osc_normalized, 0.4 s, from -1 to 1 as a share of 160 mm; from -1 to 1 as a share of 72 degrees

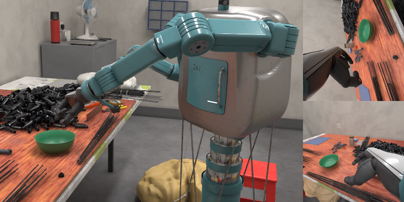R 315 -432 200, 45 49 -74, 73 -68 -1, 31, tips 15 15 125, 15 78 125, 7 43 75. L 655 -116 188, 71 -4 -70, 5 100 0, 17, tips 17 -25 106, 17 -70 108, 6 -44 75. Camera 1037 902 553, -57 -78 -26, -81 58 4

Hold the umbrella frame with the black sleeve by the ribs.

[0.005, -0.001, -0.274, 0.000, 0.000, 0.000, 0.36, 0.000, 0.000, 0.000, 0.000, 0.000, 0.000, 0.000, 0.000, 0.000, 0.001, -0.003, -0.288, 0.002, 0.006, -0.001, 0.63, 0.000, 0.000, 0.000, 0.000, 0.000, 0.000, 0.000, 0.000, 0.000]
